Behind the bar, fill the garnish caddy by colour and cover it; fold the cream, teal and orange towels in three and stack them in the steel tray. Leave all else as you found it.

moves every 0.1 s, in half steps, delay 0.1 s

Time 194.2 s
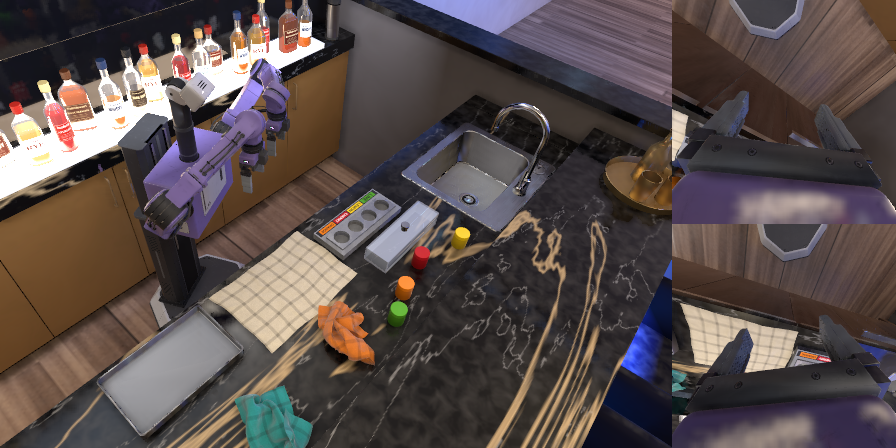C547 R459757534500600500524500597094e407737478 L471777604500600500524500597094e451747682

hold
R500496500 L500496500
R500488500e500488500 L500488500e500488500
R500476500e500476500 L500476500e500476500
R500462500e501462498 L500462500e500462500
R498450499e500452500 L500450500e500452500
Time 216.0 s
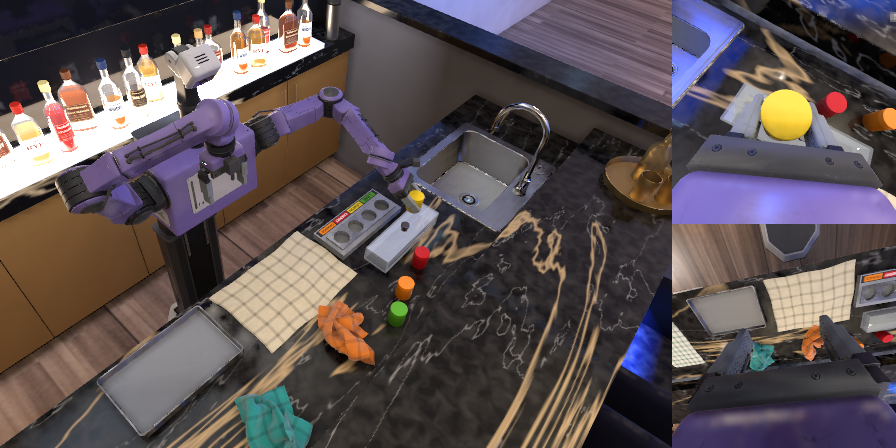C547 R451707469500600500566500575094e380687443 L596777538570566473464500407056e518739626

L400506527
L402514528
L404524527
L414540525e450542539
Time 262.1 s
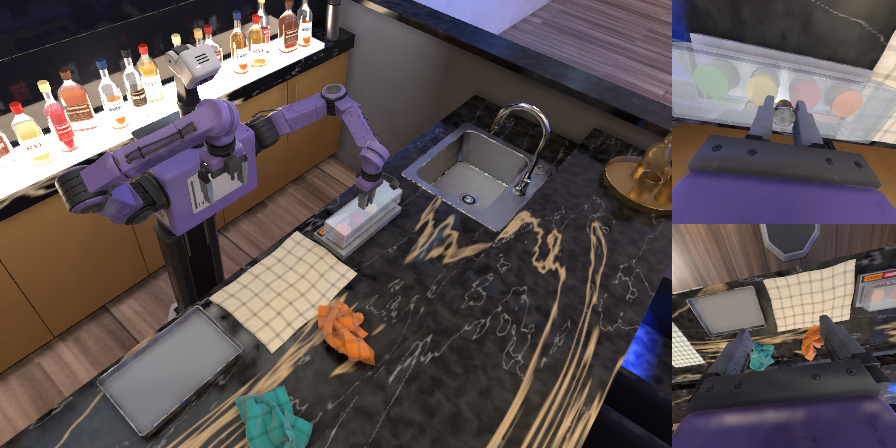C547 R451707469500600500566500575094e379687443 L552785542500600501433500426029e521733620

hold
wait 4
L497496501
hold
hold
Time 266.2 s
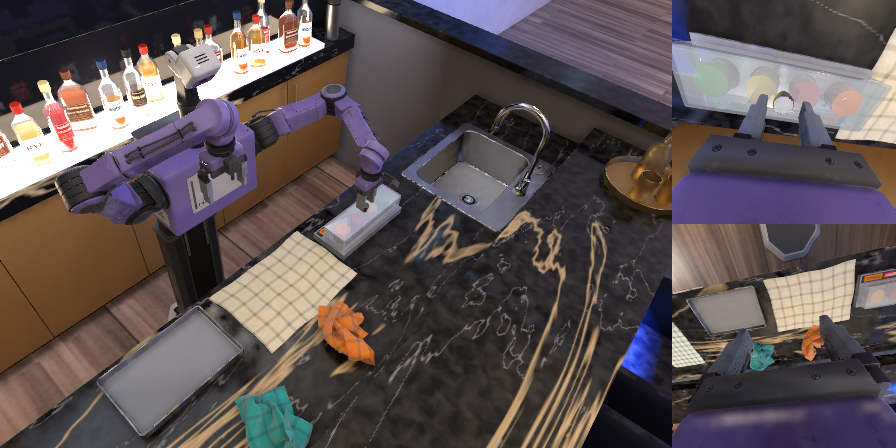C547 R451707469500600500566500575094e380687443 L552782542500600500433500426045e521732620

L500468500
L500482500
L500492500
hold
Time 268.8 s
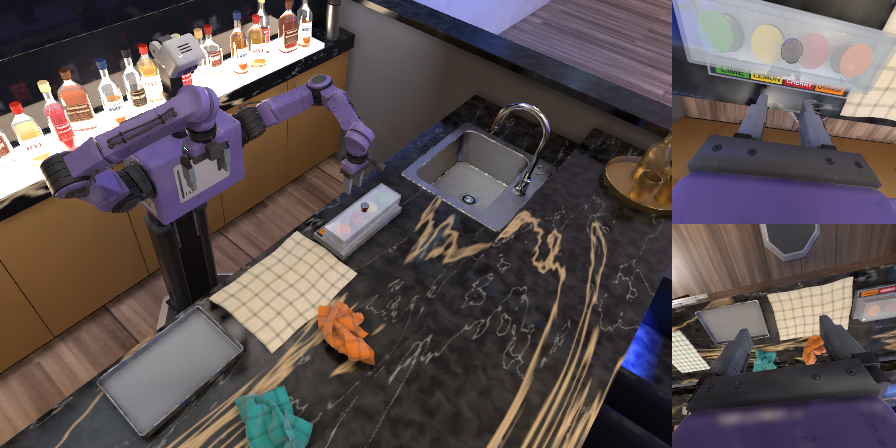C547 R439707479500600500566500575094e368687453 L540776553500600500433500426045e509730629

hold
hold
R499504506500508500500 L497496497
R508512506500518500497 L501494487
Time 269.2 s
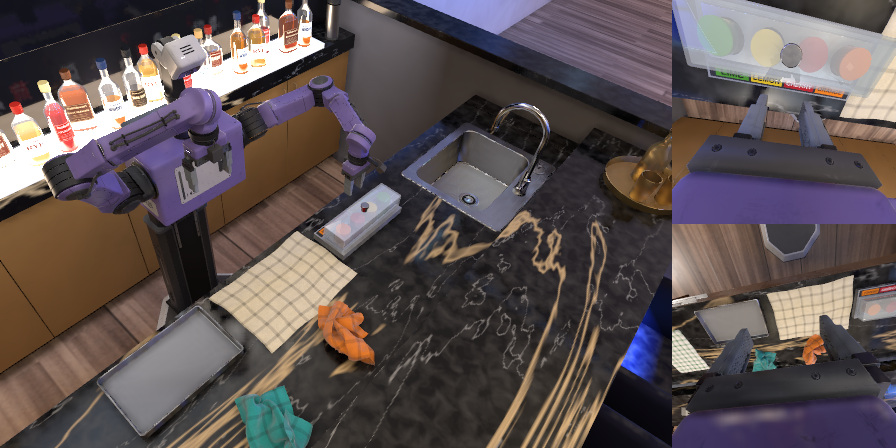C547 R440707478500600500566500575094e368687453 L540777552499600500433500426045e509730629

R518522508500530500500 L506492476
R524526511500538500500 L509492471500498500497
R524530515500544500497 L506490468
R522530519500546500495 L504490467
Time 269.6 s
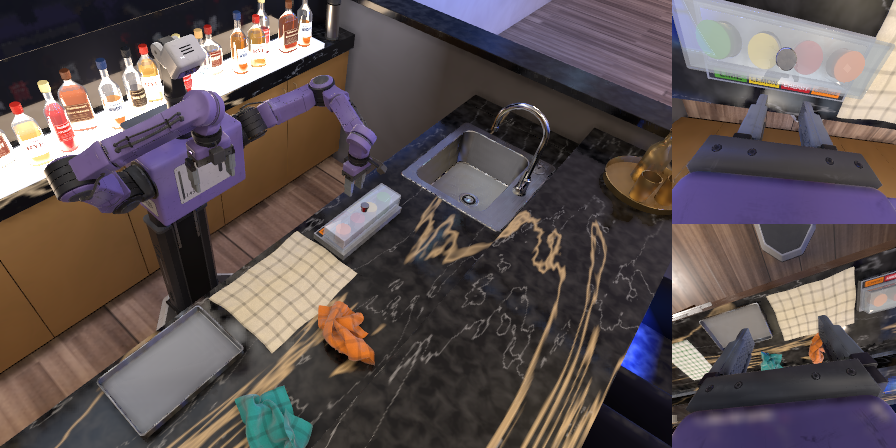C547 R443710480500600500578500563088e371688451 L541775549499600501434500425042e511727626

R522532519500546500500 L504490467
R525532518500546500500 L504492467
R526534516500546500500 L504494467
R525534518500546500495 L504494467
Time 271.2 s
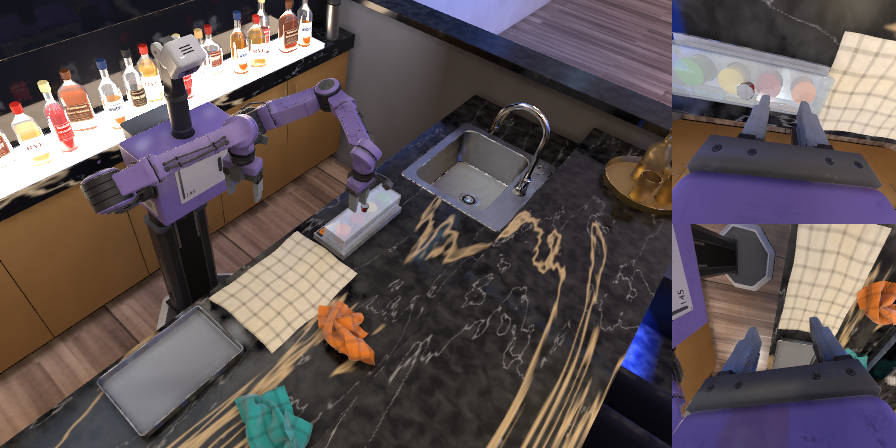C547 R459733493499600500593501464069e389694450 L543772527500600500434500425039e516720606

R525540522501546498500 L500502467
R525538522501546498495 L500500467
R527536523500546500500 L498502466
R528536521500546500497 L497502468
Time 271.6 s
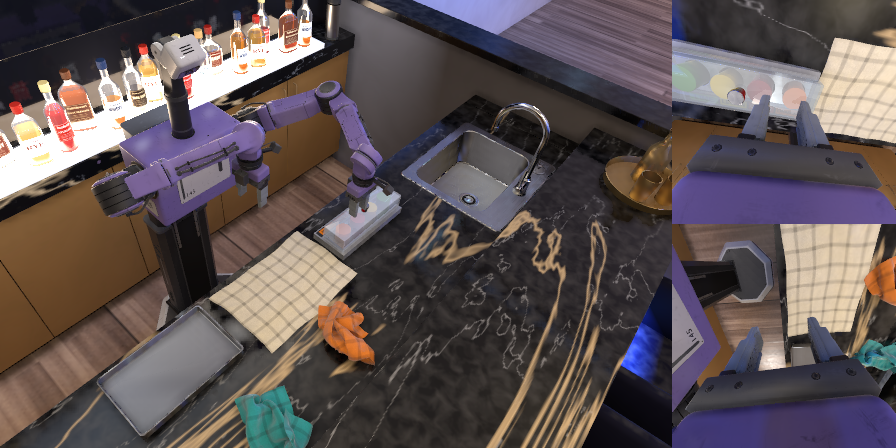C547 R463740496500600500581500441064e394696450 L543773521500600500434500425039e517719601

R528536521500546500500 L497506468
R526534521500544500500 L498504471
R518524515500532500500 L497504477
hold
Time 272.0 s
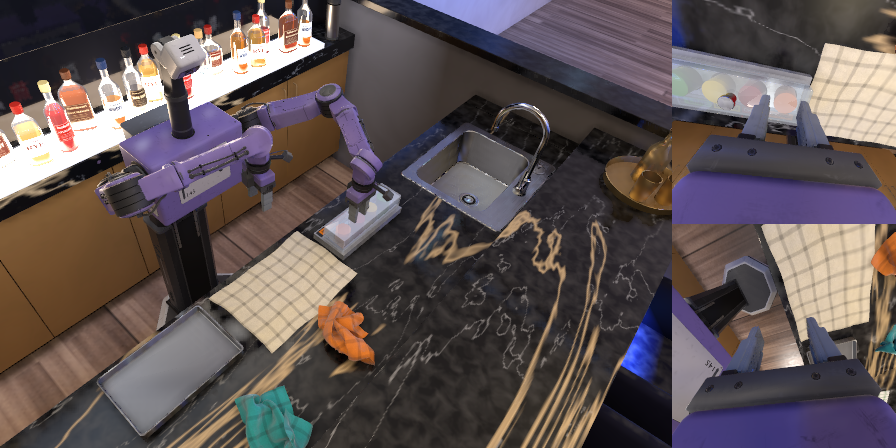C547 R468746500499600500562500422061e400698451 L543773516500600500434500425039e517719596

hold
hold
hold
hold
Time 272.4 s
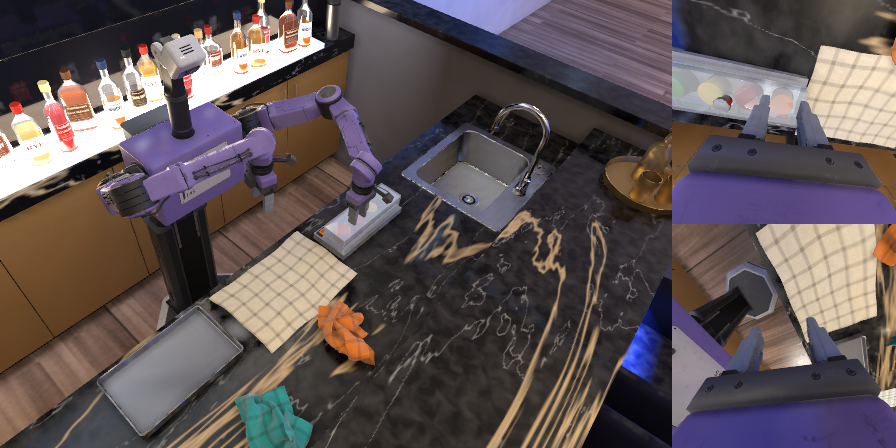C547 R469748501500600500556500417061e401699452 L543774514500600500434500425039e517719594

R507510508500514500497 L500502489
R518522515500530500494 L498504479
R525532522500542500500 L496506470
R528536521500546500497 L498508466
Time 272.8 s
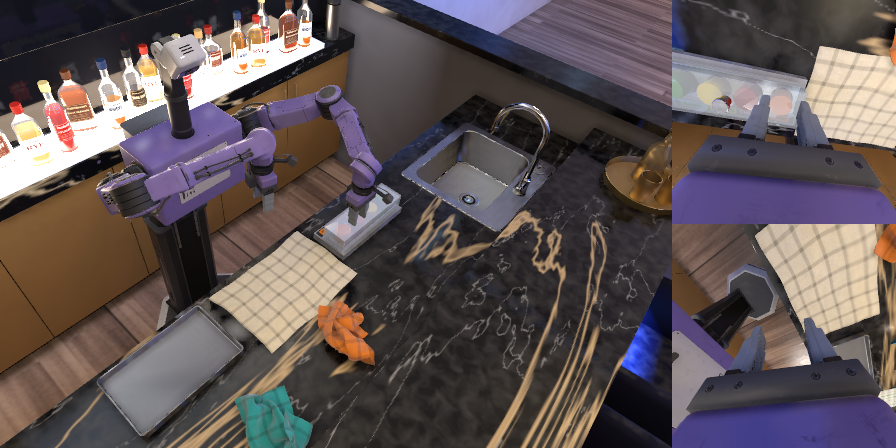C547 R470749502499600500551500414055e403699452 L543774513500600500434500425039e517719593

R527538523500546500500 L498510466
R527538523500546500497 L496512465
R527538523498546499500 L495514467
R527540523498546499497 L493514466
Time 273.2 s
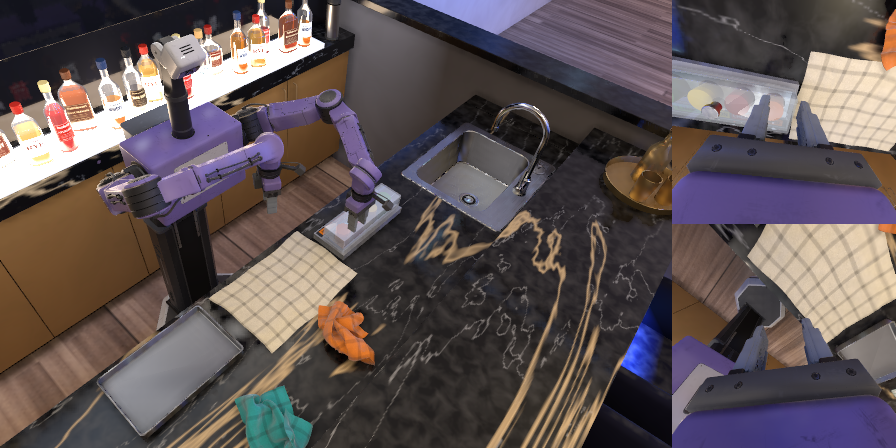C547 R475755506499600500526500403049e408702455 L542775508500600500434500425039e517719588

R529542524499546497500 L495516467
R528546526501546498500 L495516467
R528548526501546498500 L496518465
R528552526500546500496 L493520466
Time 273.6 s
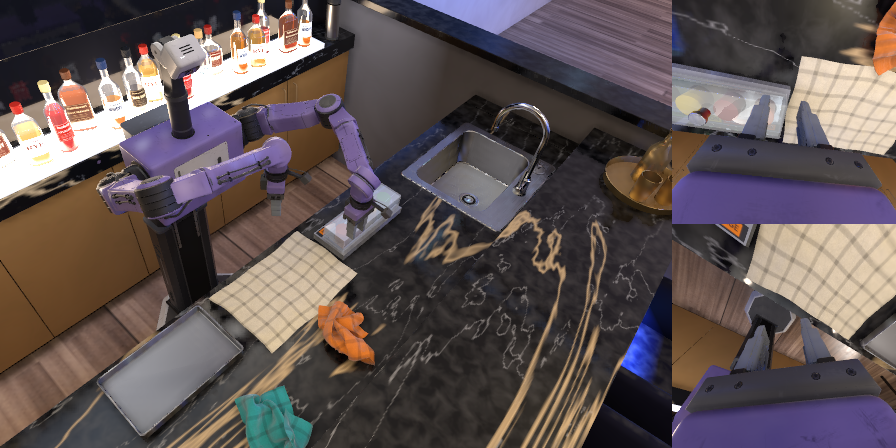C547 R480762510500600500499500400046e414705458 L542778502500600500434500425039e517720582

R530556527500546500500 L494522464
R530562527500546500500 L493526466
R531570527501546498500 L493530466
R529578528501546498500 L493534466
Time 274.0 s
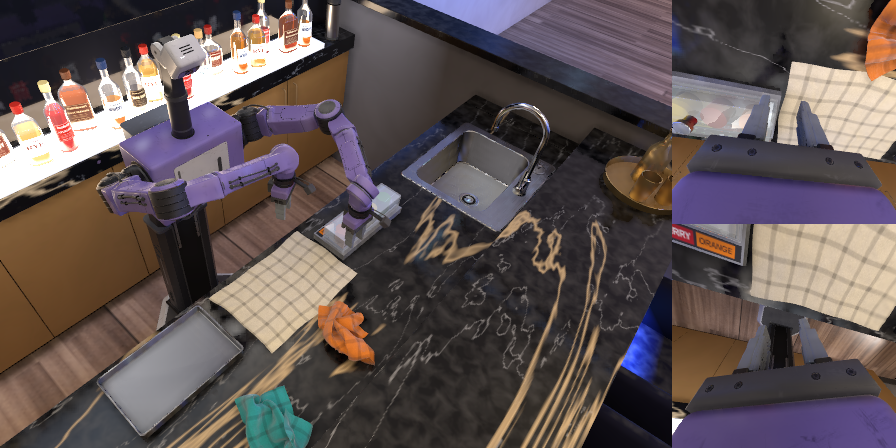C547 R484771514499600500473500404042e420710461 L541782496500600500434500425039e517722576

R529590528500544500500 L492544465
R527600528500540500497 L493554468
R523606526500534500497 L492572474
R521608523501526498500 L494586480
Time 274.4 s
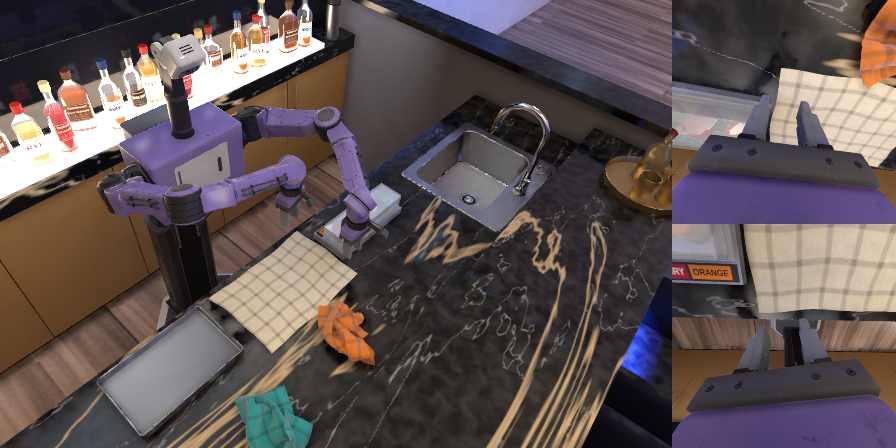C547 R489786519499600500449500414039e427718465 L539789491500600500434500425039e517725571

R516604518501520498500 L494594484
R513594515501516498500 L495592487
R508576510500512500500 L496574489
R507554508500508500500 L497554492
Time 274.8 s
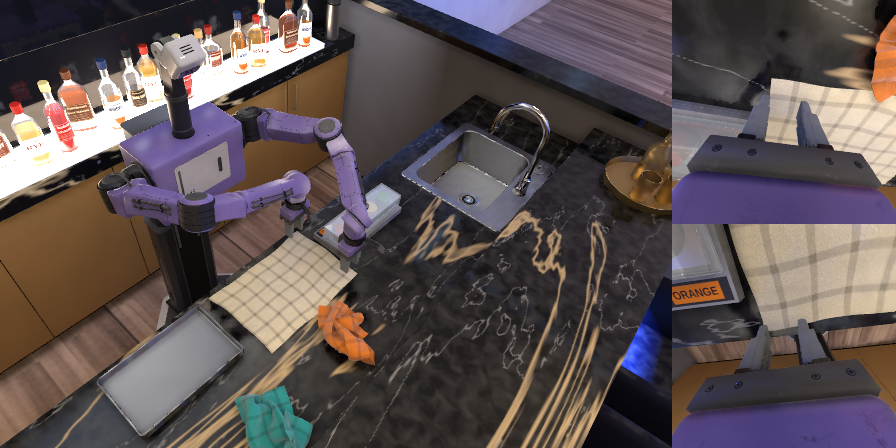C547 R493803522500600500437500422039e432728468 L539803487500600500434500425039e517733567

R505532504 L497530497
hold
hold
hold
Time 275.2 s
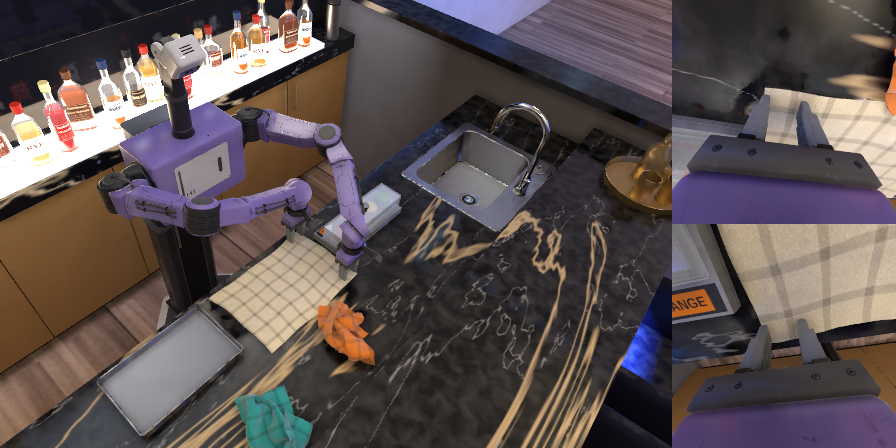C547 R494811523499600500435500424039e434732469 L538811486500600500434500425039e517736565

hold
R498502499 L500502500
R498504499 L502504501
R498506499 L500508500
R500506500 L500508500
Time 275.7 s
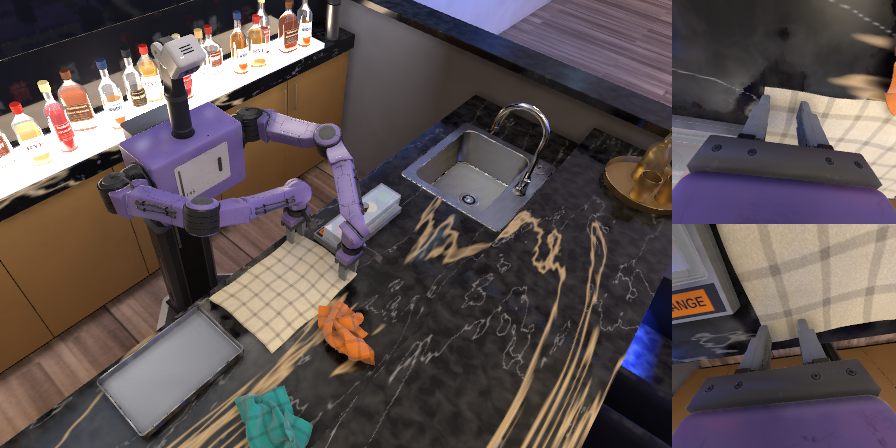C547 R493811523500600500435500424039e434732469 L538811486500600500434500425039e517737565

R500506500 L500508500
R500506500 L500508500
R500508500 L500508500
R500508500 L498508499
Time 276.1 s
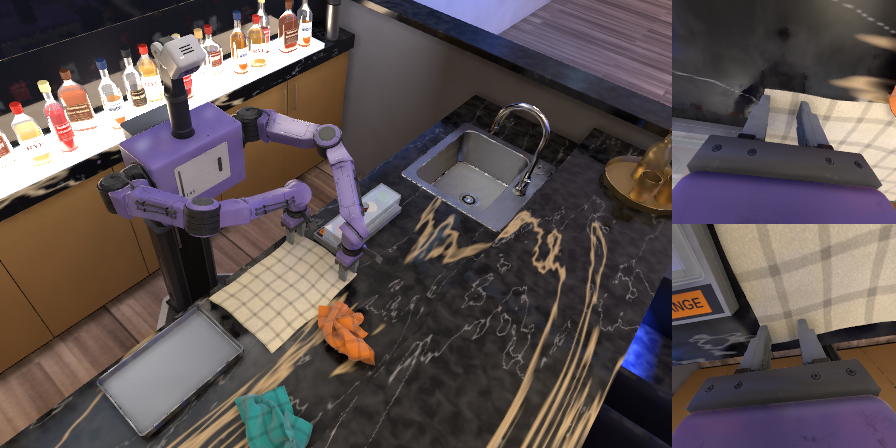C547 R493812523499600500435500424039e434733469 L538812487500600500434500425039e517737565

R500508500 L500510500
L500510500500500500500
R500506500500500500500 L500508500
hold
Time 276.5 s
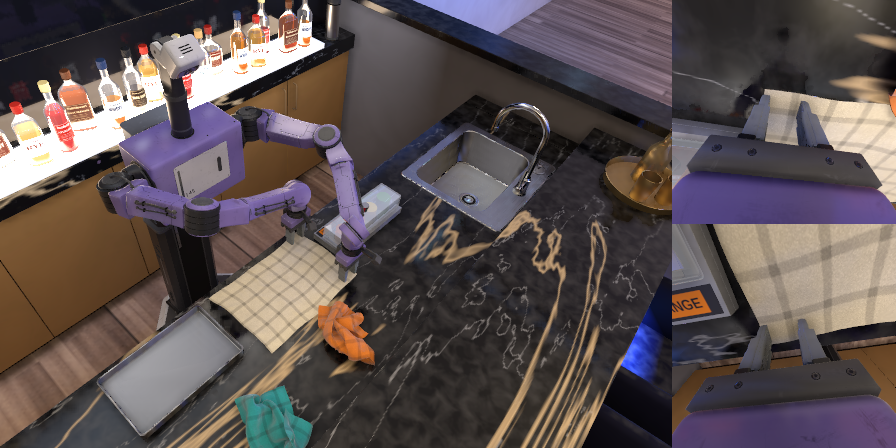C547 R493812523500600500435500424039e434733469 L538812486500600500435500424039e517738565

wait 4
L500506500
hold
hold
R500506500500500500496 L500508500500500500495
hold
hold
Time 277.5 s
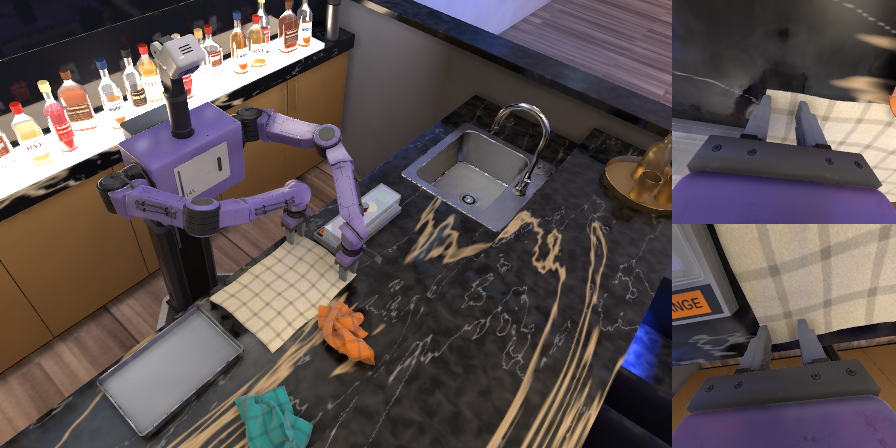C547 R493812523500600500435500424035e434733469 L538812486500600500435500424034e517737565

L500506500
R500506500502500501494 L500506500502500501495
L500508500
hold
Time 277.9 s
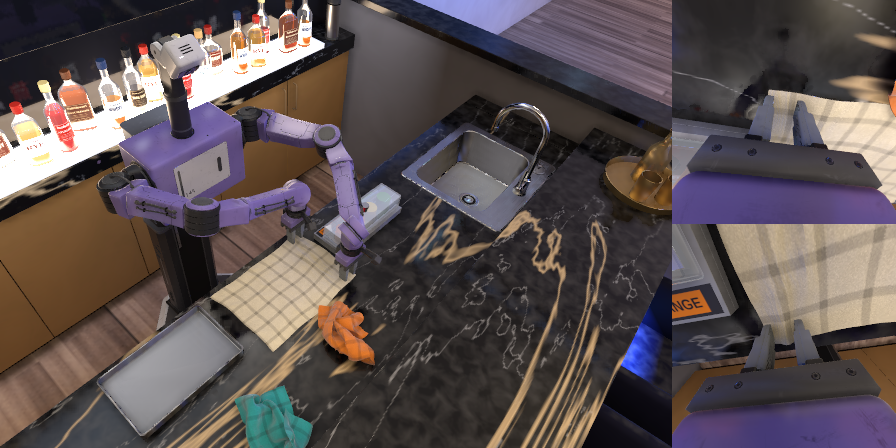C547 R493812523500600500434500424029e434733469 L538812486501600500435500424030e517737565

hold
R500506500499500502495 L500508500500500500495
hold
hold
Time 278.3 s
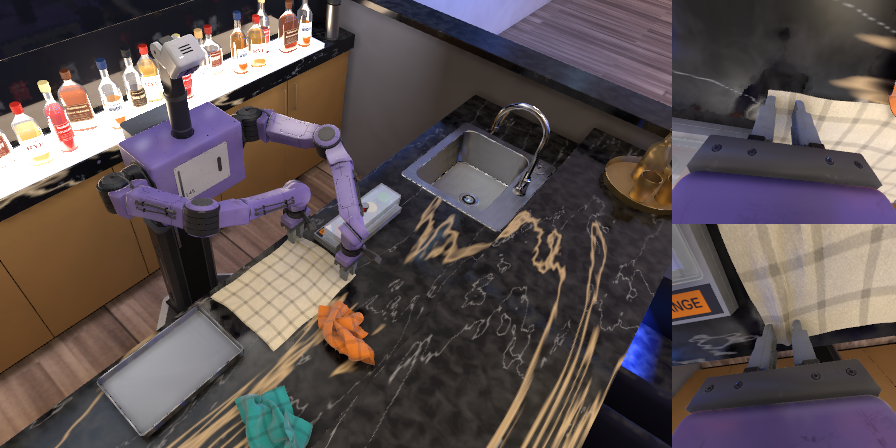C547 R493812523500600500434500424025e434733469 L538812486501600500435500424025e517737565

hold
R500506500500500500495 L502506501499500502494
hold
L502508501
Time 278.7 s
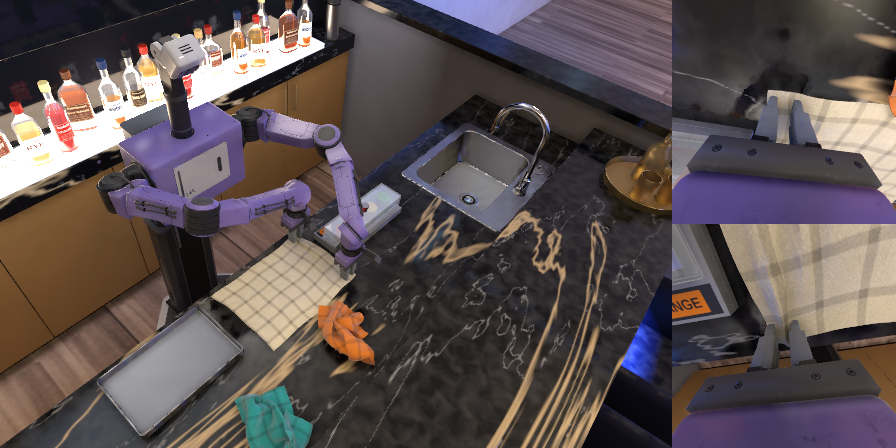C547 R493812523500600500434500425020e434733469 L538812486501600500435500424020e517737565

hold
R500506500500500500495 L500508500502500501495
hold
hold
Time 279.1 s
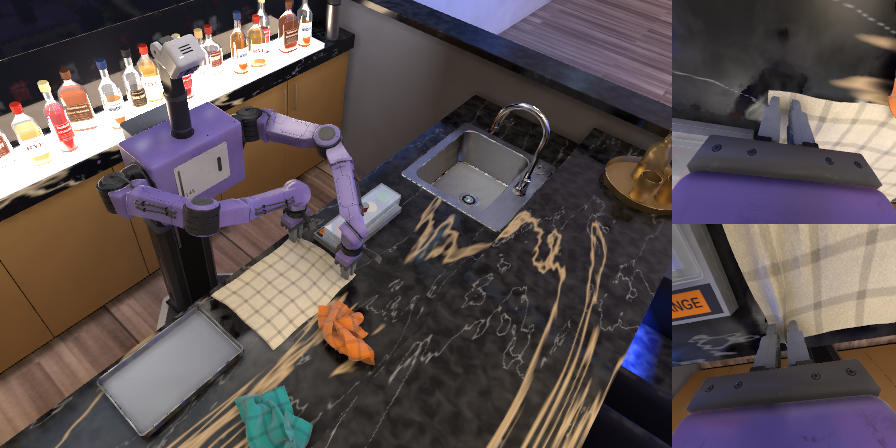C547 R493812523500600500434500425015e434733469 L538812487500600499435500424015e517738565

hold
R500506500502500501494 L500508500500502500493
hold
hold
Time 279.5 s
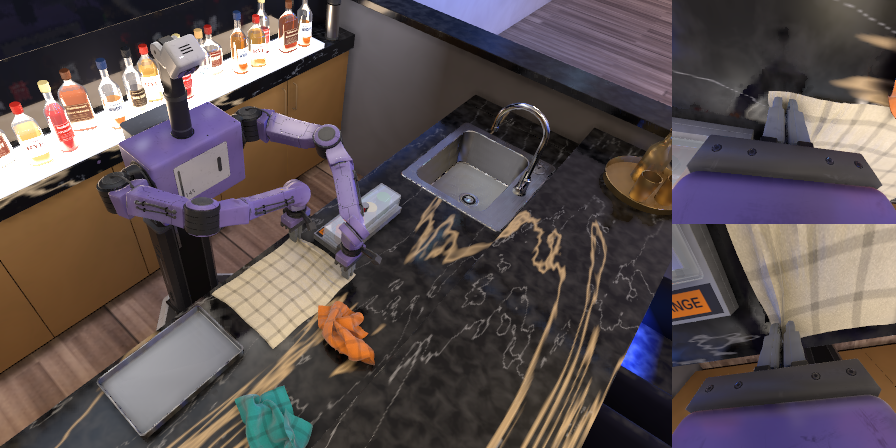C547 R493812523500600500434500425008e434733469 L538812486500600500435500424008e517737565

hold
R500506500499498502495 L500508500500500500495
hold
hold
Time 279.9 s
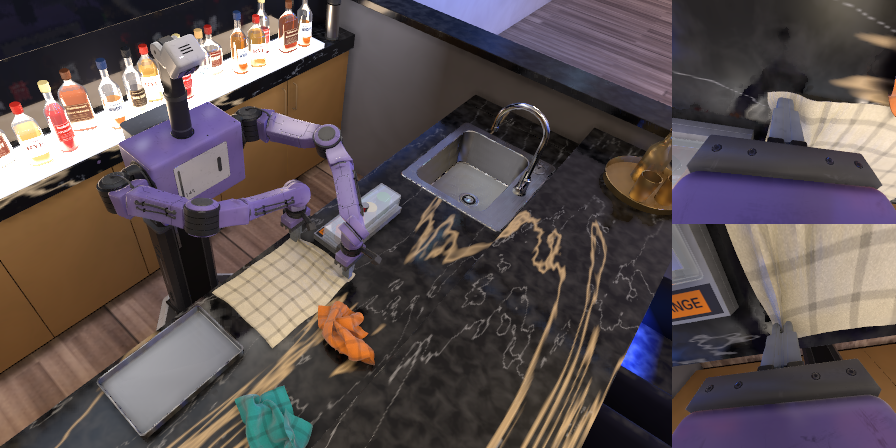C547 R493812523500600500434500425003e434733469 L538812486501600500434500425000e517737565

R500506500500500500500
hold
R500506500500500500490
hold
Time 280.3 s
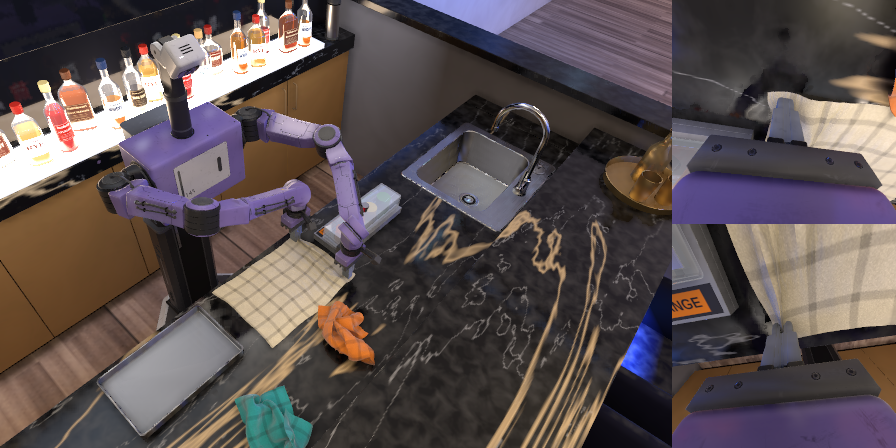C547 R493812523500600500435500424003e434733469 L538812486501600500434500425000e517737565

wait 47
L501502498
L501500498501500503500
L501496498
L500488500501500503507
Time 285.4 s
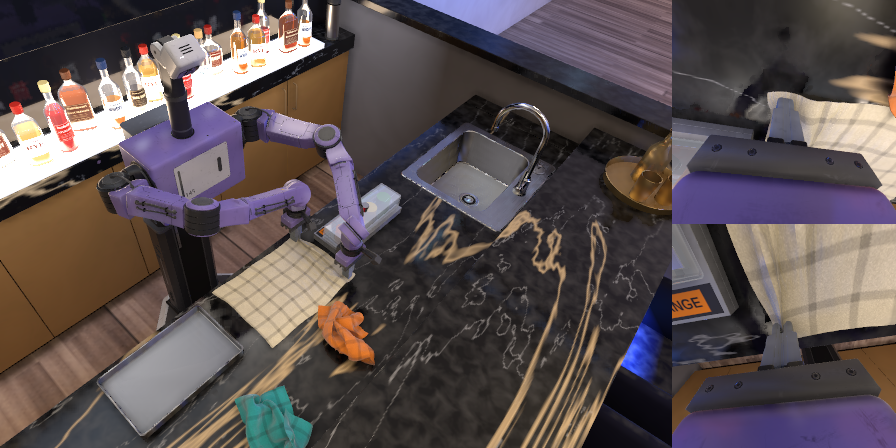C547 R493812523500600500435500424003e434733469 L538812486500600500434500425000e517737565

L498482499
L497480497500500500540
L495484491500500500540
L492490488500500500523
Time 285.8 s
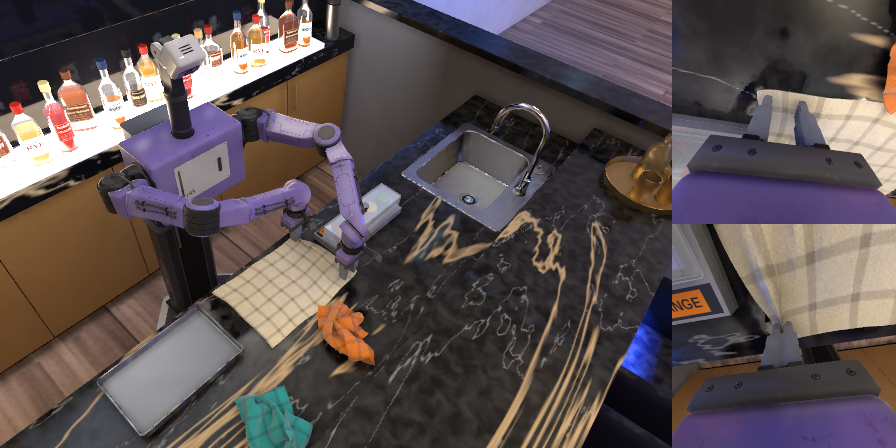C547 R493812523500600500435500424003e434733469 L538809486500600500434500425044e517736565

L491496485
L491502487
L493504490
L496506494
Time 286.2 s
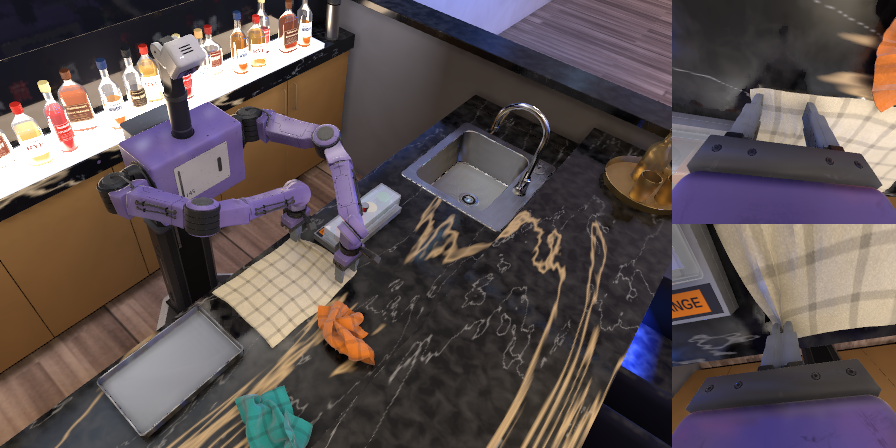C547 R493812523500600500435500424003e434733469 L536809484500600500434500425056e516736563

hold
hold
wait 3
L503506499
L503512499
